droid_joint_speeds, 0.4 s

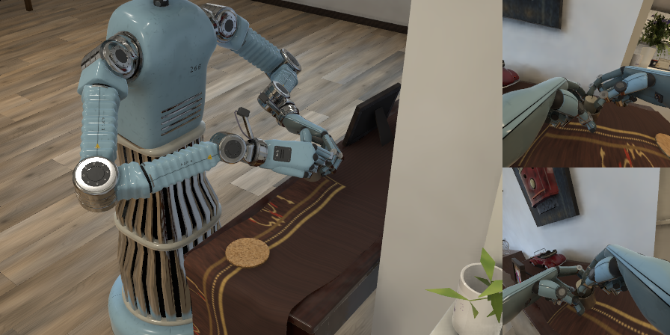R joints 46 52 -51 121 41 -29 80, 487 70 127, -28 74 -61, 92 39 6, 4, tips 16 67 127, 16 107 127, 7 68 78, -10 64 60, -22 62 53. L joints 13 53 -35 139 -7 -54 112, 476 82 87, 24 -73 -64, -96 -26 -6, 45, tips 16 -59 127, 26 -121 128, 7 -119 128, -9 -65 58, -21 -62 51. Torso joints 316. Camera 1172 -971 875, -55 65 -53, 77 64 -2

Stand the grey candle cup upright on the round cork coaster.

[-0.04, -0.02, -0.02, -0.04, -0.03, 0.04, -0.03, 1.00, 0.000, 0.000, 0.000, 0.000, 0.000, 0.000, 0.000, 0.000, 0.000, 0.000, 0.000, 0.000, 0.000, 0.000, 0.000, 0.00, 0.00, 0.00, 0.00, 0.00, 0.00, 0.00, 0.72, 0.002, 0.000, 0.001, 0.000, 0.000, 0.000, 0.000, 0.000, 0.000, 0.000, 0.000, 0.000, 0.000, 0.000, 0.000, 0.000]
